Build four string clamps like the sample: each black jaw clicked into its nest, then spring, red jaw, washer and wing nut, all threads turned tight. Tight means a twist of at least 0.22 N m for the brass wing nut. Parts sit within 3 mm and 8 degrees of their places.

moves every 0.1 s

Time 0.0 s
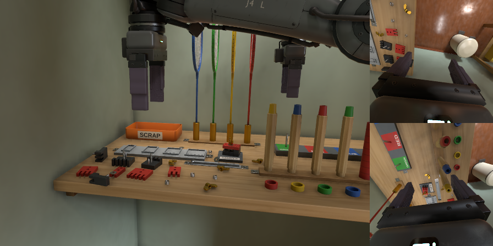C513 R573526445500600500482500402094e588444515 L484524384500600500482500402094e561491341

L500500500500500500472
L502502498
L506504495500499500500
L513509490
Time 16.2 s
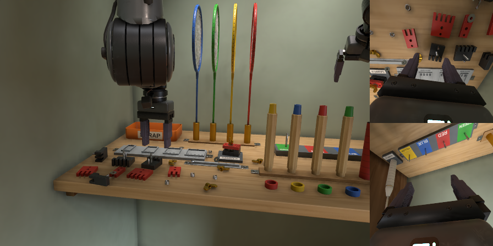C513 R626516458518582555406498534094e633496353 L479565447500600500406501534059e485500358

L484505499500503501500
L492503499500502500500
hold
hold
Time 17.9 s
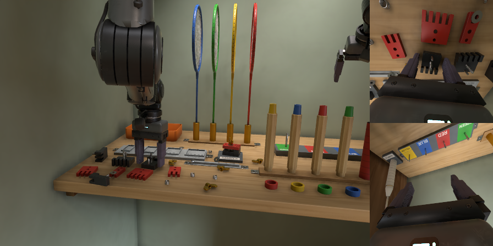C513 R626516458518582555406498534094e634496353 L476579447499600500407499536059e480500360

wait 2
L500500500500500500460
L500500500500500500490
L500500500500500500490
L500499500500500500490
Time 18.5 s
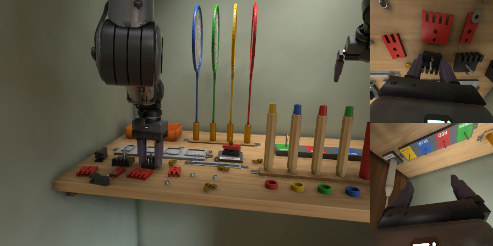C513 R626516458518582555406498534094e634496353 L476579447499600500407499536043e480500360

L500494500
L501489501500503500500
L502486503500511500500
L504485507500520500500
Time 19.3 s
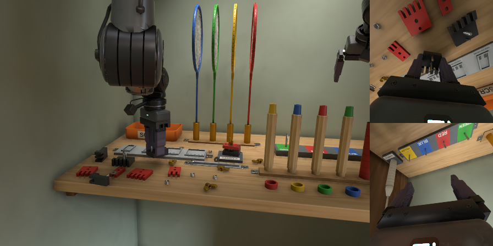C513 R626516458518582555406498534094e634496353 L480571453500600500447500585043e480501366

L508499517500546500500
L508500516500546500500
L509500517500547500500
L508500517500546500500
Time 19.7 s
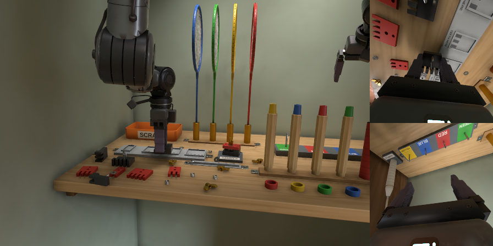C513 R626516458518582555406498534094e634496353 L483571461499600500517500599043e475501377

L508499516500546500500
L508499516499546499500
L509500517499546499500
L509500517500546500500
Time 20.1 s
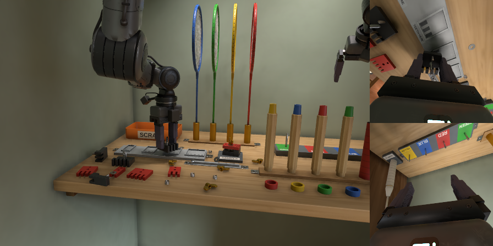C513 R626516458518582555406498534094e634496353 L487571468500600500578500563043e469499391

L508500516500546500500e483490530
L508500515500545500500e486489529
L507502513500538500500e487489525
L505504511500529499500e490490520
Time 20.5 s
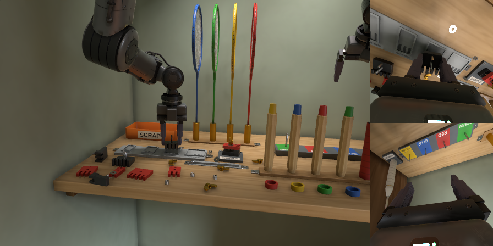C513 R626516458518582555406498534094e633496353 L490572474499600500600501501043e462494403

L503505507500519499500
L502505503500510500500
hold
hold
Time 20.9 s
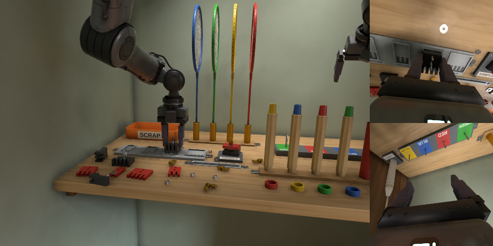C513 R626516458518582555406498534094e633496353 L492574476500600500598500482043e460492407

L499500501500500500500
hold
hold
L500499501504500503500
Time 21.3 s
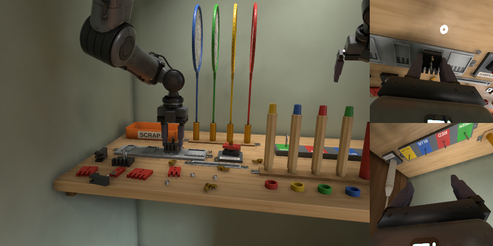C513 R626516458518582555406498534094e633496353 L491574477500600500598500482043e460492407

L500499502507500506500
L500501501505500505500
L500503500
L500503501501500500500
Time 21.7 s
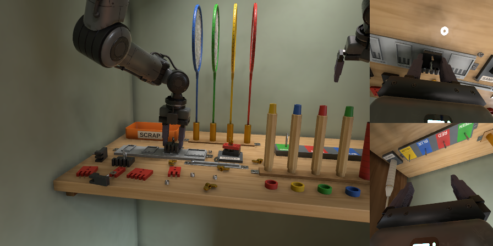C513 R626516458518582554406498534094e633496353 L491574477493600507598508482043e457492405

L500503500
L502502497
L503501495499500499500
L502502497496500496500
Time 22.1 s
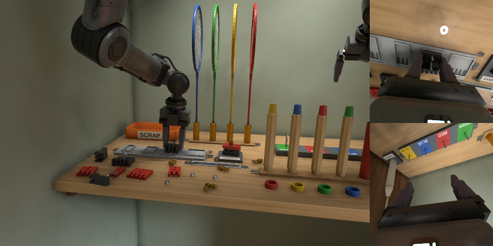C513 R626516458518582555406498534094e633496353 L492575476494600507598507482043e457492404

L500504499493500494500
L500506500494500496500
L500506500
L500507499
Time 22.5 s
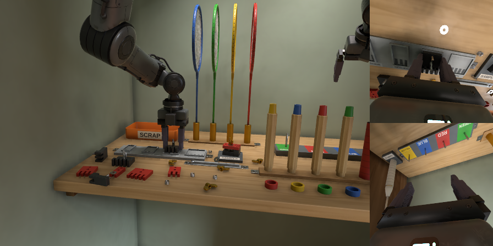C513 R626516458518582555406498534094e633496353 L492576477500600500598500482043e460492408

L500510498
L500511498
L500513497
hold
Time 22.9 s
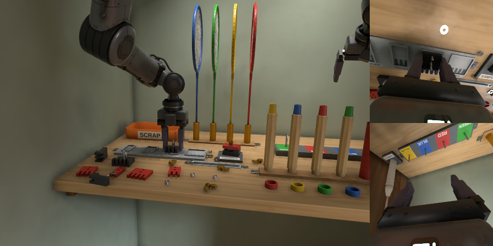C513 R626516458518582555406498534094e634496353 L492576477500600500598500482043e460491408

L500512498
L500508498
L500503499
L500500500
L500498500e502501498
